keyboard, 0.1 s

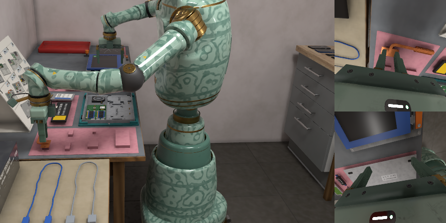R -272 555 1903, 1 100 1, 99 -1 13, 110. L -387 600 1121, 0 100 0, -13 0 99, 22. Base. Camera 1446, 2 40 92, 100 -5 0

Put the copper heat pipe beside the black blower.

L> f4 s1 x6
